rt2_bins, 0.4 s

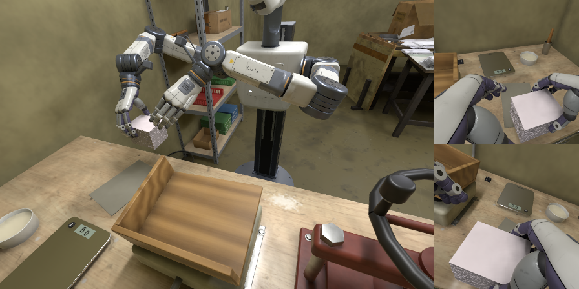R 589 -304 165, 0 35 -94, 100 0 0, 72, tips 14 4 124, 21 91 126, 4 92 125, -13 92 121, -28 88 109. L 563 -203 231, 0 -64 -77, -100 0 0, 96, tips 15 12 123, 21 -106 124, 4 -106 125, -13 -107 122, -28 -104 102. Base. Camera 988 209 519, -69 -39 -61, -43 90 -8

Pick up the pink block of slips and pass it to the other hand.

0 128 128 128 128 128 128 103 128 128 128 128 128 128 128 128 128 128 128 128 128 128 128 128 128 128 128 128 128 0 128 128 128 128 128 128 128 128 128 128 128 128 128 128 128 131 81 127
